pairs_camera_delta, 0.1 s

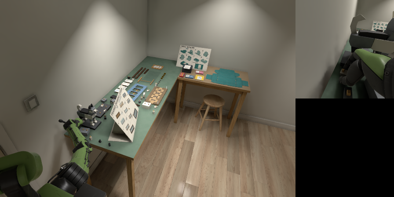R -604 233 1501, -39 57 72, 42 -58 70, 16, tips 15 25 124, 15 68 125, 6 44 74, -10 40 66. Base. Camera 1072, 2 -82 -57

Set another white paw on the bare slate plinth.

position x=-1 y=+1 z=+1 rotation rx=+0.1 ry=-0.1 rz=+0.0 grip=-3 thumb thumb_x=+0 thumb_y=+3 thumb_z=+0 index index_x=+0 index_y=-3 index_z=+0 middle middle_x=+0 middle_y=+0 middle_z=+0 ring ring_x=+0 ring_y=+0 ring_z=+0 | base forward=+0 left=+0 turn_left=+0.0
